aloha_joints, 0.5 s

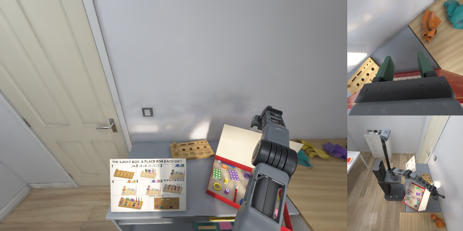R joints 35 51 45 7 47 -11, 657 -398 333, 53 -27 -80, -45 -89 0, 56. Torso joints 578. Base. Camera 30 167 808, 85 1 -53, 1 -100 0
[0.609, 0.899, 0.794, 0.116, 0.816, -0.196, 0.60, 0.578, 0.000, 0.000, 0.000]

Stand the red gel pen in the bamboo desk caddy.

[0.576, 0.721, 0.931, 0.089, 0.876, -0.111, 0.60, 0.578, 0.000, 0.000, 0.000]
